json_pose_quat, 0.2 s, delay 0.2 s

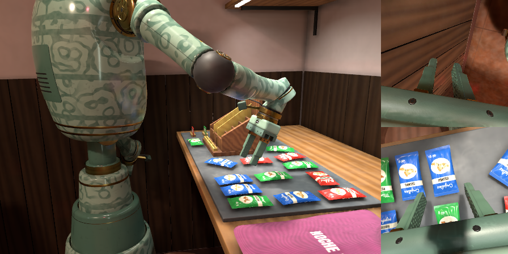R 266 -453 888, -37 20 -91, 46 89 1, 65. L 205 230 646, 16 58 -80, -57 -61 -56, 26. Base. Camera -414 -1008 1179, 62 75 -22, 77 -64 -2
{"right": {"position": [0.266, -0.453, 0.888], "rotation": [0.210, -0.231, -0.948, -0.054], "gripper": 0.065}, "left": {"position": [0.205, 0.230, 0.646], "rotation": [0.318, -0.896, 0.309, 0.020], "gripper": 0.026}, "base": [0.000, 0.000, 0.000]}

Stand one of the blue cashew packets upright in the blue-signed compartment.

{"right": {"position": [0.269, -0.456, 0.845]}}
